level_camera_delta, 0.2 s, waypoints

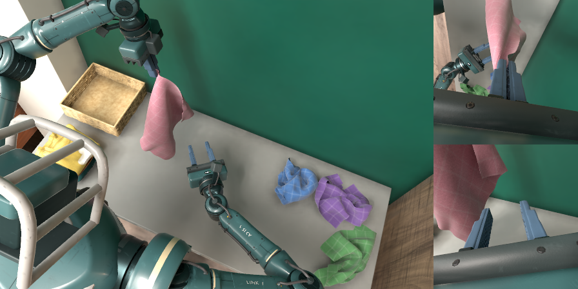R -10 959 514, -26 15 95, 96 -1 27, 42. L -127 708 599, 19 98 -8, 39 0 92, 2. Base. Camera 1911, 4 88 48, 100 -5 0

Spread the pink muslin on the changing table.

R498498499504505502500 L500500500500500500498
